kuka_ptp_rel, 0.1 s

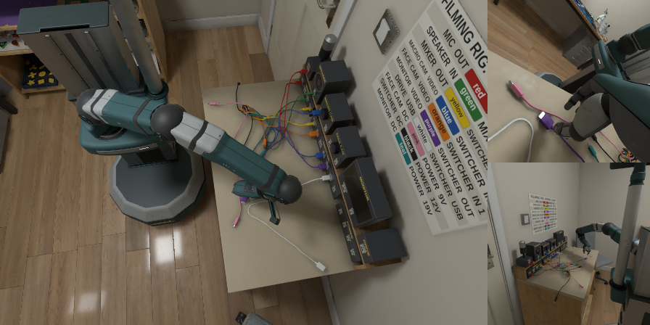R joints -54 59 49 110 167, 385 436 68, -13 6 -99, -43 -90 0, 17, tips 15 25 124, 16 69 126, 6 43 74. Torso joints 506. Base. Camera 637 352 996, -37 10 -92, 17 98 4

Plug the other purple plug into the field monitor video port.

PTP_REL {A1 -0.16, A2 0.87, A3 -0.04, A4 -0.85, A5 0.12}
GRIP(16.5)
